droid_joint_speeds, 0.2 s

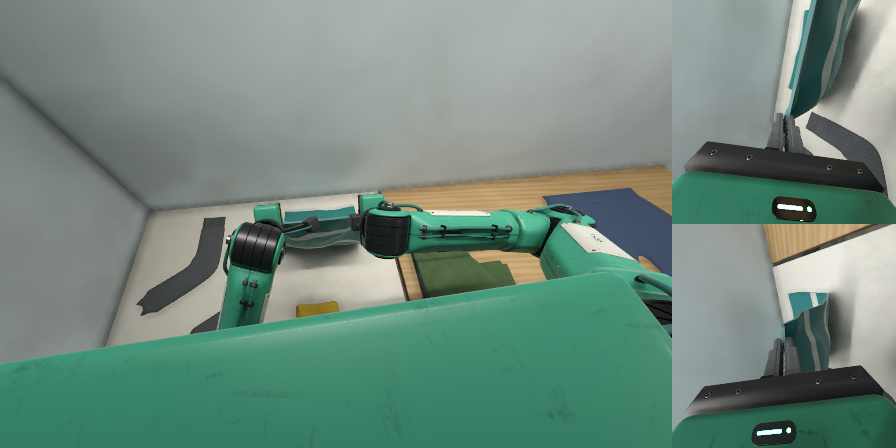R joints 45 39 -76 138 11 -101 -7, 460 -129 1091, 68 -1 -73, -73 3 -68, 4. L joints 0 -1 -32 135 -21 -95 111, 465 83 1091, 69 -3 -73, -73 2 -69, 4. Torso joints 833. Base. Camera 122 -11 1610, 52 -8 -85, -14 -99 0

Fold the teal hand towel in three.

[-0.40, 0.03, -0.43, 0.07, -0.63, 0.02, 0.23, 0.95, -0.62, 0.27, -0.19, 0.09, -0.18, 0.44, 0.27, 1.00, 0.003, 0.000, 0.000, 0.00]
